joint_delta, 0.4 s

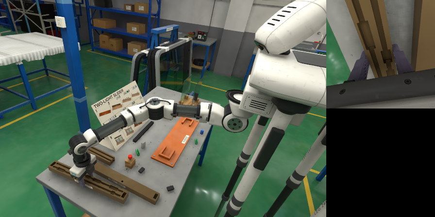R joints -9 86 -103 57 -86 78 61, 765 399 38, 0 0 -100, 10 -100 0, 44. Torso joints 687. Base. Camera 257 760 804, 34 -78 -53, -89 -45 9

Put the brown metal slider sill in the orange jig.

R651569525731518528450490 B500500500
